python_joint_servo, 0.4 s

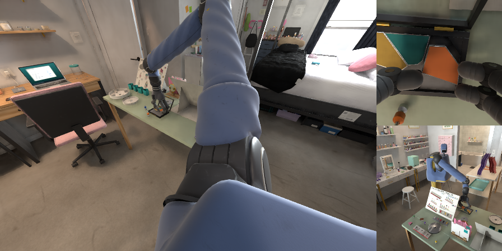R joints -29 125 -5 95 -50 26 -53, 633 -764 832, 0 0 -100, -97 24 0, 39, tips 0 -31 159, 15 31 161, -15 31 161. Torso joints 548. Base. Head -66 39. Camera 90 -87 1375, 32 -71 -64, -91 -41 0
arm.servo_j([-0.499, 2.175, -0.079, 1.657, -0.877, 0.458, -0.932])
arm.gripper.move(0.039)
arm.move_thumb(0.000, -0.031, 0.159)
arm.move_index(0.015, 0.031, 0.161)
arm.move_middle(-0.015, 0.031, 0.161)
torso.move(0.548)
base.move(0.000, 0.000, 0.000)
head.move(-1.150, 0.681)

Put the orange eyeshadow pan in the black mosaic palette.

arm.servo_j([-0.520, 2.166, -0.072, 1.655, -0.862, 0.447, -0.933])
arm.gripper.move(0.025)
arm.move_thumb(0.000, -0.026, 0.157)
arm.move_index(0.015, 0.026, 0.159)
arm.move_middle(-0.015, 0.026, 0.159)
